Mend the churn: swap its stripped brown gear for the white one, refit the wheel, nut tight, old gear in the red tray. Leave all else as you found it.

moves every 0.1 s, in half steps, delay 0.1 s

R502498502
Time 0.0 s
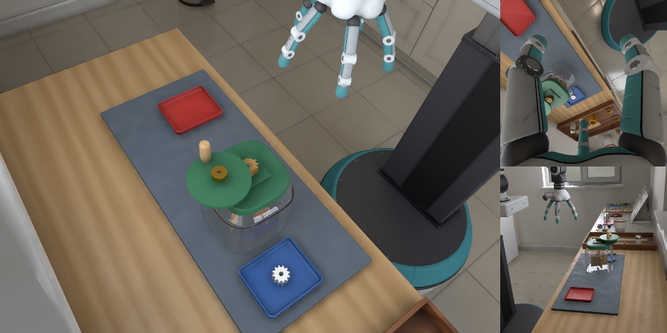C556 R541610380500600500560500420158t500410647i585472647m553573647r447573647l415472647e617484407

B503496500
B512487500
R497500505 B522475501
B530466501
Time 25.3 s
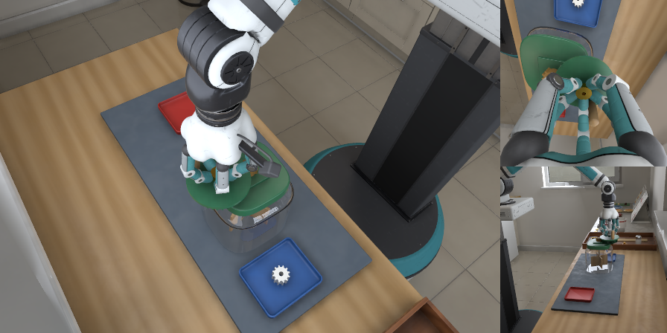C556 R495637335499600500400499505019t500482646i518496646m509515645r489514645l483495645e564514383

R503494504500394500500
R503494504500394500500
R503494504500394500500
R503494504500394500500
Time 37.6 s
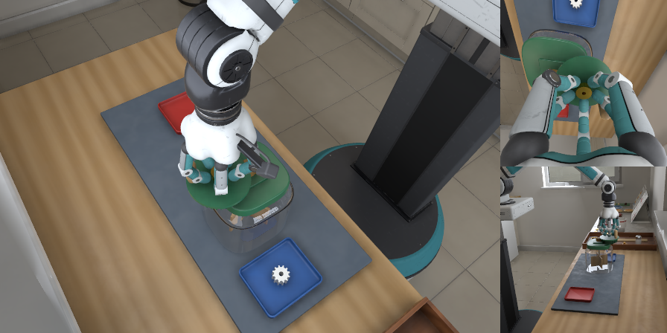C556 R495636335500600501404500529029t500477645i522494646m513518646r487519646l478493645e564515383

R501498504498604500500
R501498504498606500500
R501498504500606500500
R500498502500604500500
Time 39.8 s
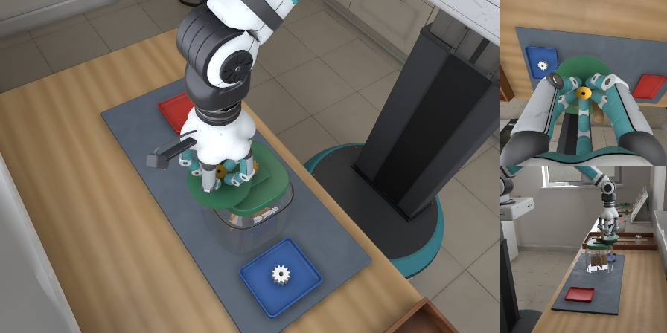C556 R495636335500600501515500599020t500481646i517495646m510515646r490514645l482494646e564515383

R503496504498394500500t500511494i482505490m492487492r509489492l515504492
R503496504498394500500t500509495i485505491m494488493r507490493l513503493
R503496504500394500500t500511494i483505490m492486492r509489492l515504492
R503496504500394500500t500512493i480506488m491485490r510487491l517504490
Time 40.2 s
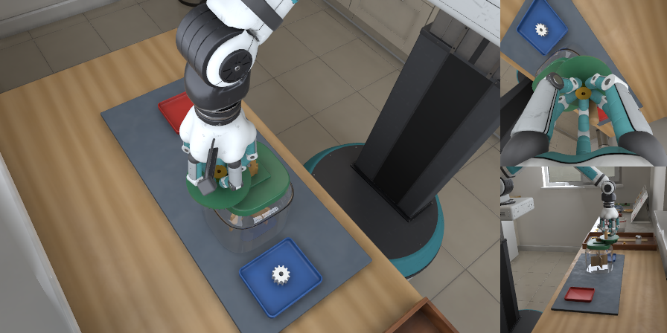C556 R495636335500600500441500580020t500482646i517495646m510515646r490514645l482495645e564514383

R503496504500396500500t500513493i479506487m490484489r510486490l518505489
R503496504500396500500
R503496504502394500500
R503496504502394500500
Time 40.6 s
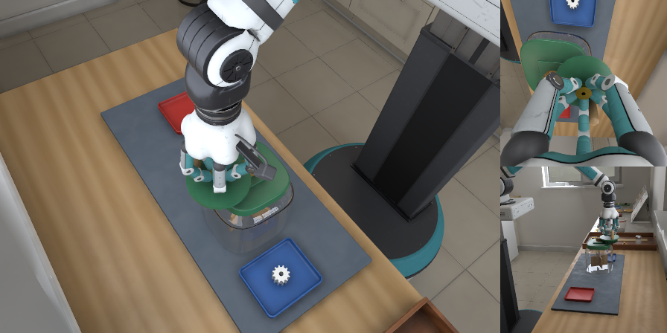C556 R495636335500600500401500514020t500482646i517495646m510515646r490514645l483495645e564514383

R503496504500394500500
R503496504500394500500
R501496504500396500500m491483489r511486490l518504490
R501496504502396500500
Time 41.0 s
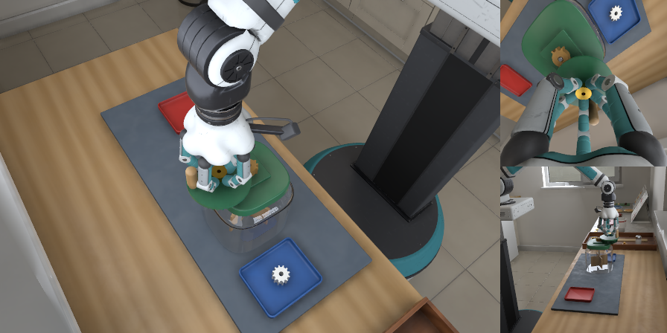C556 R495636335499600500421499438020t500482645i517495646m510515646r490514645l482495645e564514383

R501494504502394500500
R501496504500394500500
R501496504500396500500
R501494504500396500500
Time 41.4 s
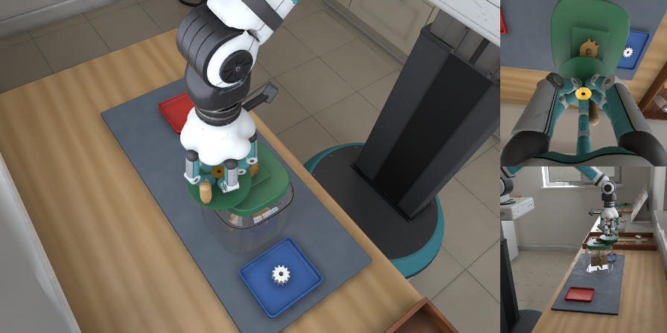C556 R495636335500600500489500401020t500482646i517495646m510515646r490514645l482495646e564514383

R501496504500394500500
R501496504500394500500
R501494504500396500500m492483490l519503489
R501494504500408500500
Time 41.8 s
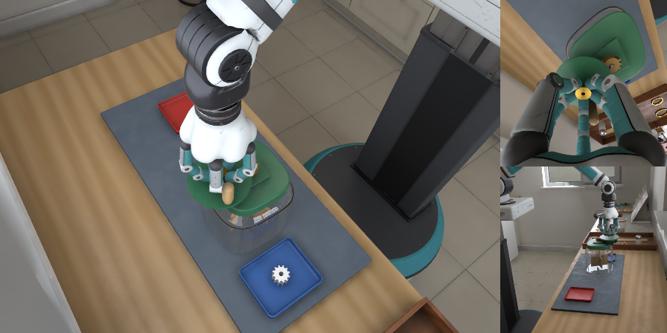C556 R495636335500600500564500423019t500482646i517495646m510515646r489514645l482495646e564515383

R501492504500422502500
R501492504500442502500
R501494504500460500500
R500496502500478500500t500511494i483506490m494486492r509489492l516503491
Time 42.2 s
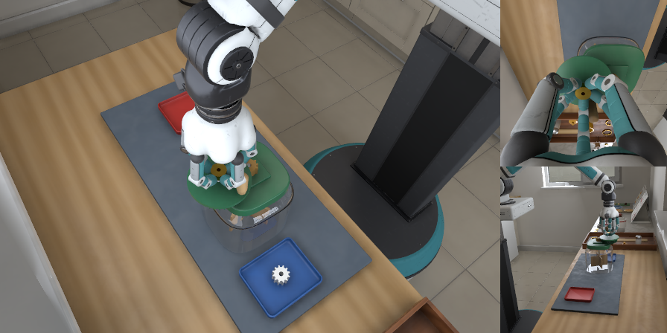C556 R495635335500600500596500472019t500482646i517495646m510514646r490514645l482494646e564514383

Rt500509495i486505492m496489494r507492494l513502493
hold
hold
R501480504m495489494
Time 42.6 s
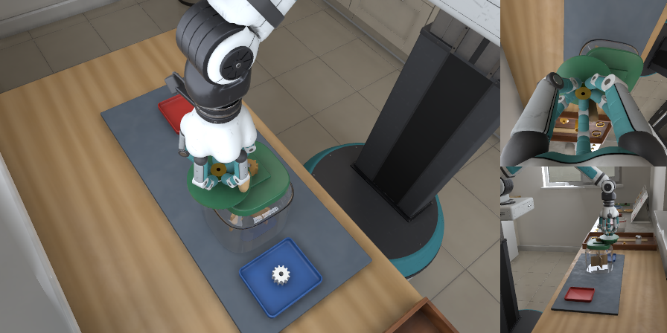C556 R495635335500600500598500481020t500481646i517494646m511514646r490514645l482494646e564514383

R501462504
R503450504
R501448504
R488448516500504498500
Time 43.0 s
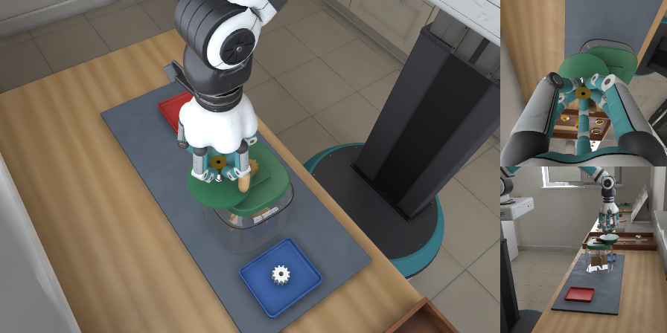C556 R495628336500600500598501481020t500481646i517494646m511514646r490515645l482494646e566511385

R475452534500512498500
R458462557500520500500
R446474573500528500500
R441500578500532500500
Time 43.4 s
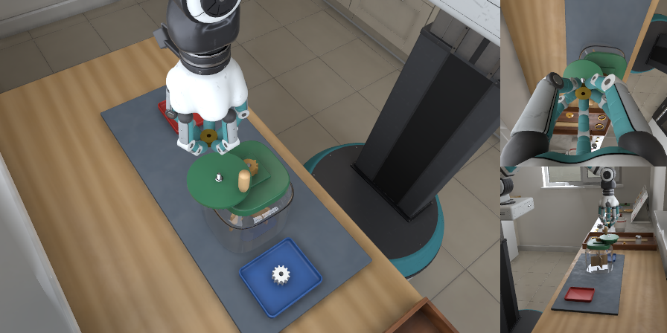C556 R490619342500600500596500473020t500481646i517494646m511514646r490515645l482494646e566507389

R444528573500534500500
R454558561500534500500
R465578550500534500500
R473592538500532502500t500511494i483506490m494488493r508491494l515501492
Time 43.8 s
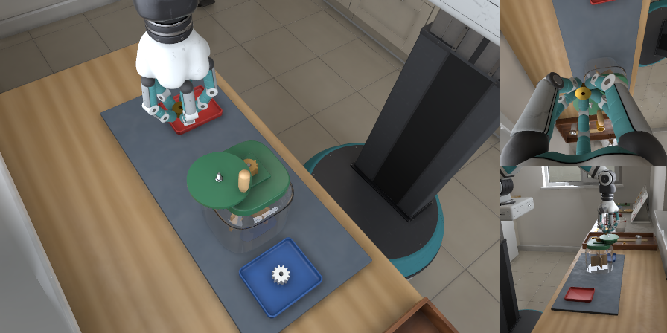C556 R478624358501600500586499449020t500481646i517494646m511514646r490515645l482494646e559512395

R476596532500528502500t500513493i481506488m493486491r509489492l517502490
R480598531500526502500t500514492i479507487m491485490r510487491l519502489
R480598529500526502500
R480598529500528502500
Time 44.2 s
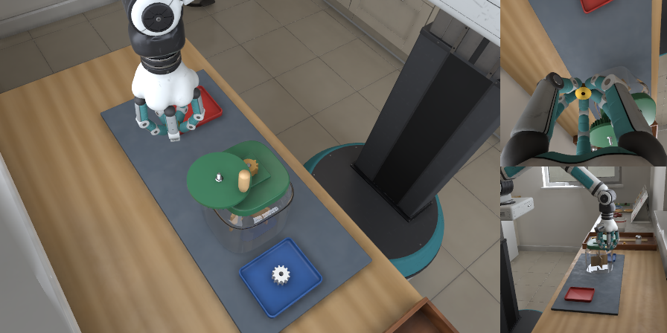C556 R472646365501600500573500431019t500481646i517494646m511514646r490514645l482494645e550525396

R480598529500528502500
R480596529498526500500
R480592527498524500500
R487580522500520502500
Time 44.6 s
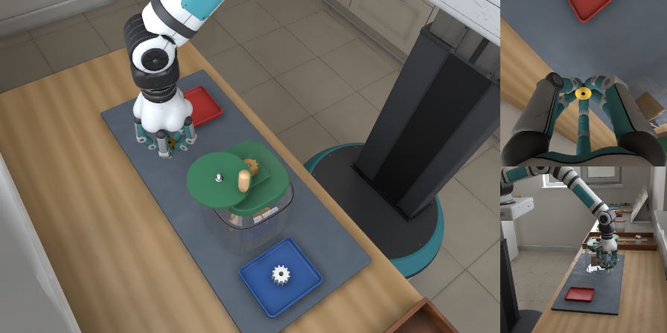C556 R467668371501600500557499418019t500482646i517494646m510514646r490514645l483494645e543541397

R492564515500514502500
R497544507
R500530502t500512493i482506488m494487492r508490493l516502491
R502522500t500511494i484506490m495489494r507492495l514501493
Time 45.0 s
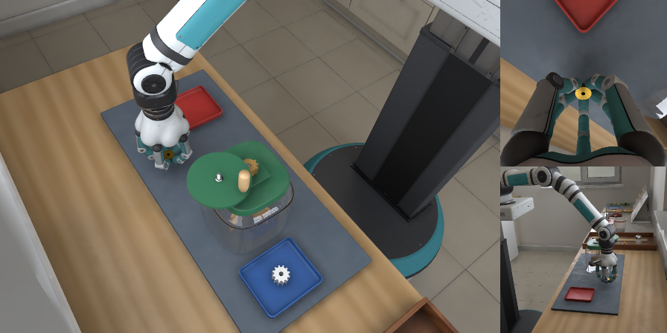C556 R465683375501600500548499412019t500482646i517494646m510514646r490514645l483494645e539555398

R502520502t500510495i484506491r506493496l513501494
Rl513501493
Rm495489494
R502498500t500511494i483505490m495488493r507491494l514501492
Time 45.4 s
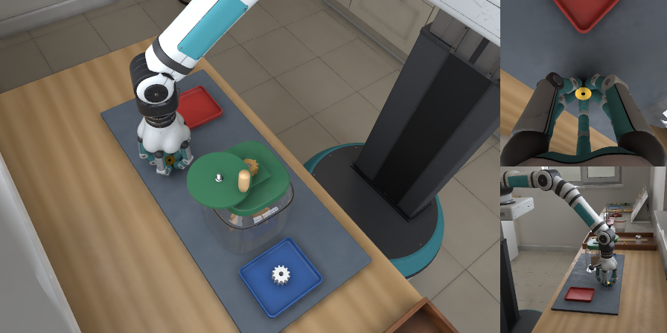C556 R465687375500600500548500412020t500482646i517495646m511514646r490515645l482494646e539558398

Rt500510495i484505491m495489494r507492495l513501493
hold
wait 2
R500498500
hold
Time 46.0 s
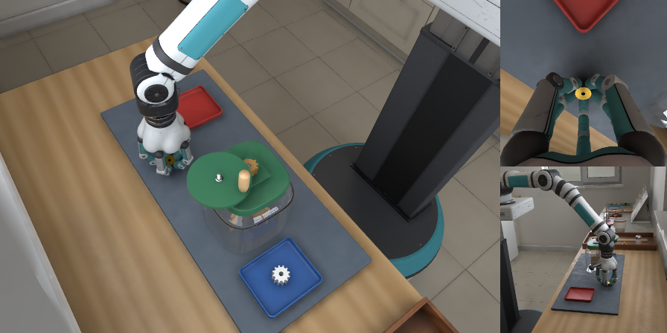C556 R465687375500600500548500412020t500481646i517495646m511514646r490515645l482494645e539558398

R502498500
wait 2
Rt500505498i492503496m498495498r503496498l507501497
R502496502t500501500i499500500m500499500r500499500l501500500
Rt500499500i501500500m500501500r500501500l499500500
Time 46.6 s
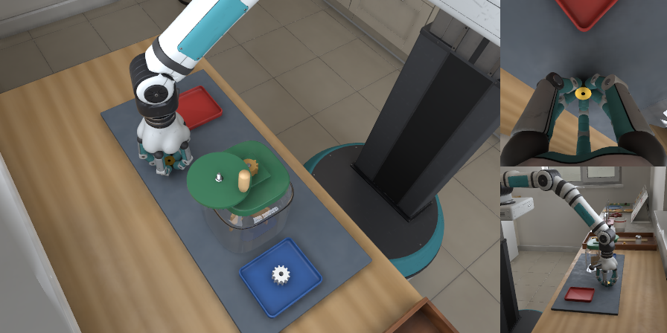C556 R465687374500600500548500412021t500481646i517495646m511515646r489515646l482494646e539559398

R502496502m500501500r500501500
Rt500499499i500500499m501501499r500501499l499499499
R500494500i501500499r499501499
Rt500495500i505498500m504504500r497504500l495498500
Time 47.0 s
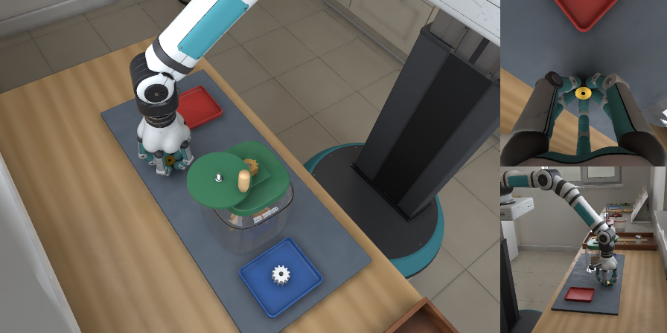C556 R465687374500600500548500412024t500479646i519494647m512516646r489516646l480494646e539558398

R502492500t500491500i511496499m506507500r494507500l492497500
R502482502t500488501i512496500m507510501r493510501l489497501
R502468502t500488501i512496501m507511501r492510501l488496501
R502454502500502500500t500488501i512496501m507511501r492511501l487496501
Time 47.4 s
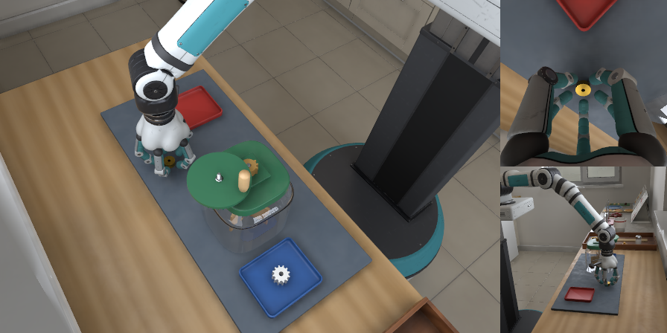C556 R465684374500600500548500412043t500469646i529491646m517524646r483524646l472491646e539556398

R504440499500506500500t500488500i511496500m507510500r492510500l487496500
R507422495500514500500t500488500i512496500m508510500r493510500l488496500
R509406491500520500500t500489500i512496500m508510500r493510500l488496500
R509396491500524500500t500489500i512496500m507510500r493510500l488496500
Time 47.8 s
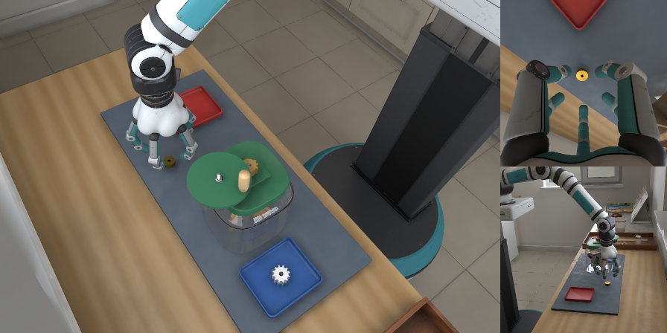C556 R465670373500600500541500409073t500454647i542486647m526535647r474535646l457486647e541545398

R509394491500526500500t500489500i512496500m507510500r493510500l488496500
R509394491500524498500t500488500i511496500m507510500r493510500l488496500
R511396490500524498500t500488500i511496500m507510500r493510500l489496500
R514396488500526498500t500489500i511497500m507510500r493510500l489496500
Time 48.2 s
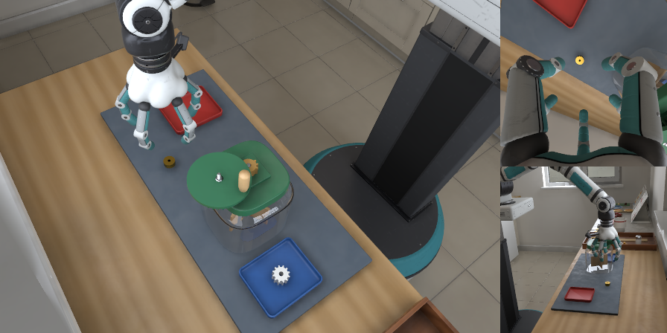C556 R467647371499600499523500403101t500441647i555482647m534547647r466547647l444482647e547529398

R517398481502528500500t500492500i509498500r494507500
R528406468502530500500
R538418454500532498500l498500500
R549442438500530498500
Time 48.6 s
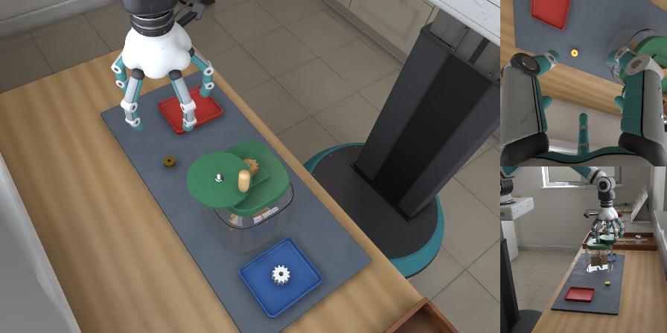C556 R472626365499600500501500400120t500431647i565479647m540555647r460555647l435478647e555516398

R560466426500528500500r500501500
R565486422500528500500
R565498422500526498500
R558508429498522498500
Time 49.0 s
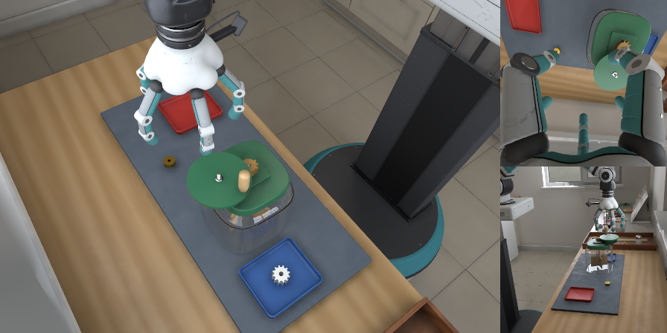C556 R484619349499600501479500402121t500431647i565479647m540555647r460556647l434479647e563509393

R549510438498520500500
R538510456500514500500
R524508474500508500500
R513504490
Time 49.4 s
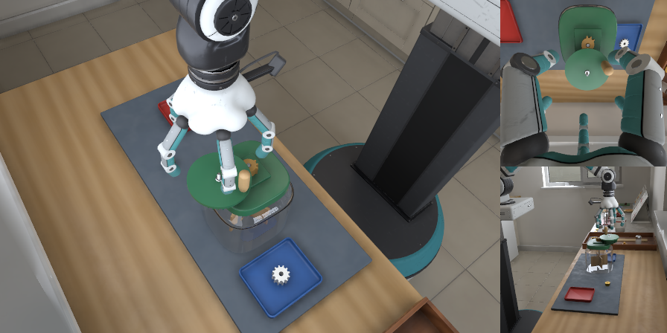C556 R494622336500600501466500406121t500431647i565479647m540555647r460556647l434479647e567508386

R504500499498502498500
hold
hold
hold
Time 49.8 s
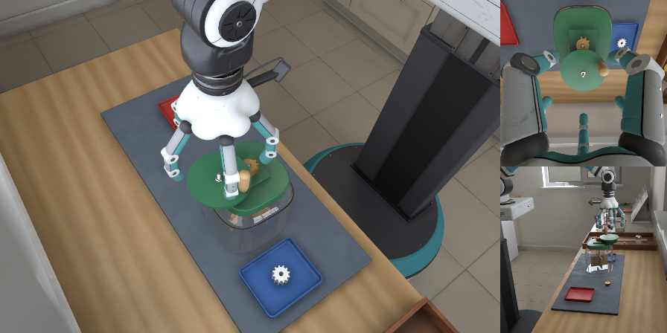C556 R495622335500600500465500406121t500431647i565479647m540555647r460556647l434479647e568509386

hold
hold
R501498504
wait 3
R500514502t500502500i499500500m500499500r501499500l501500500
R498532502t500506500i493502500m496494500r504494500l507502500
R499550504t500501500i499500500m500500499r501499500l501500500
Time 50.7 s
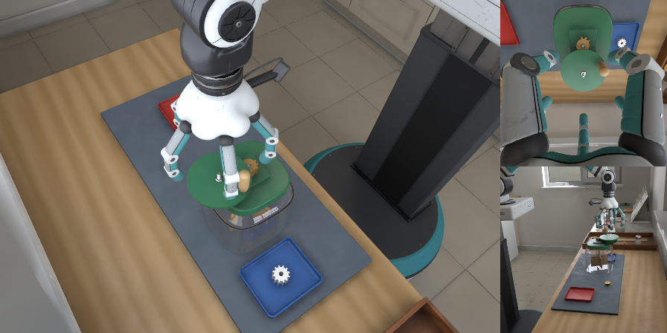C556 R495624335500600500465500406121t500431647i565479647m540555647r460556647l434479647e567509385

R501558504t500503500i495501500m497496500r503496500l505502500
R503552504t500498500i502499500m502503500r498502500l498499500
R502540502
R502530502i503499500
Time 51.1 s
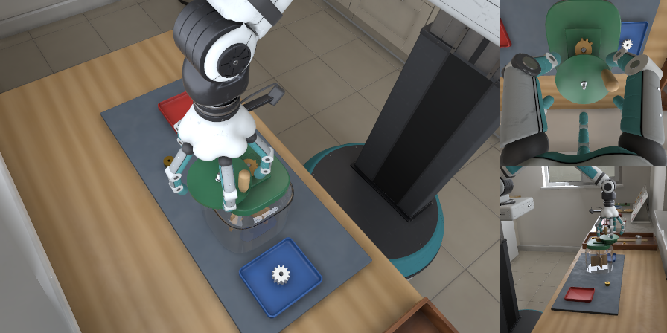C556 R495635335500600500465500406114t500434647i561480647m538552647r462552647l438480647e564514383

R500524502
R501514504
hold
hold
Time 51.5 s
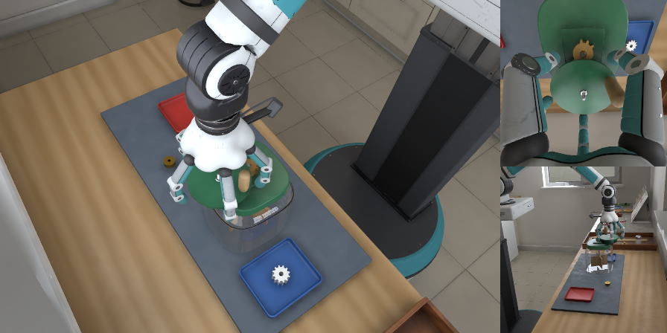C556 R495641335500600500465500406118t500433647i564479647m540555647r460554647l436479647e562517382

hold
Rt500505500i497501500m498498500r502498500l503501500
Rt500508500i494502500m496495500r504495500l506502500
Rt500511500i491503500m494492500r506492500l509503500
Rt500509500i489503500m494491500r507491500l510504500
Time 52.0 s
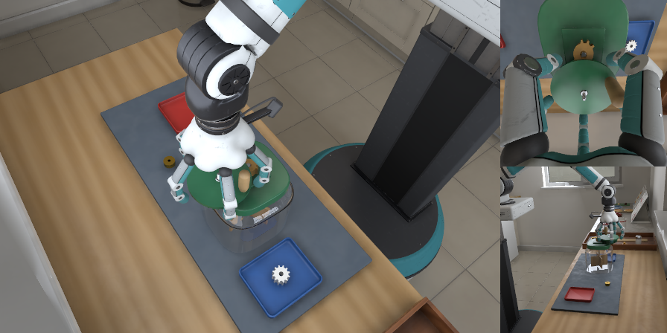C556 R495641335500600500465500406110t500438647i561480647m538552647r463551647l440480647e562517382

Rt500496500i496501500m497496500r503496500l504502500
Ri499500500m500499500r501499500l501500500
Rt500506499i484505498m490486498r510487498l515505498
Rt500521497i468511493m481473493r520473493l532510493
Rt500530494i457514487m474464487r526464487l542514486
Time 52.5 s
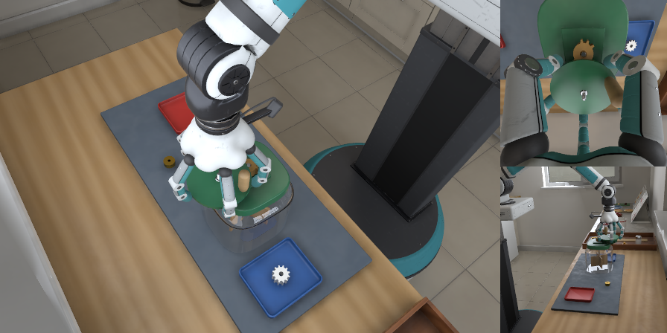C556 R495641335500600500465500406102t500440647i557481647m535548647r466547647l445482647e562517382

Rt500527494i458514487
R502488502r525466487
R502470502
R501454504
R501446504
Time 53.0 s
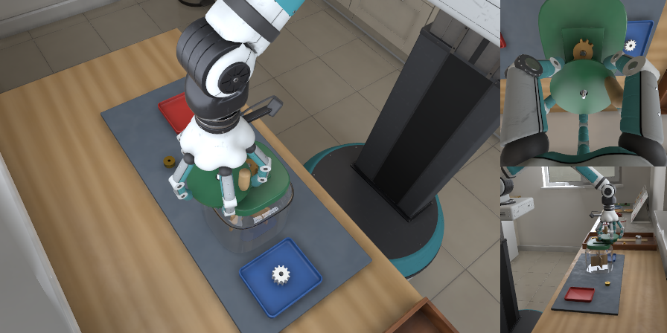C556 R495639335500600500465500406099t500441646i557482646m534547646r467546647l446482646e563516382

R501446508
R502448516500502500500
R505458536500508500500
R510474565500514500500
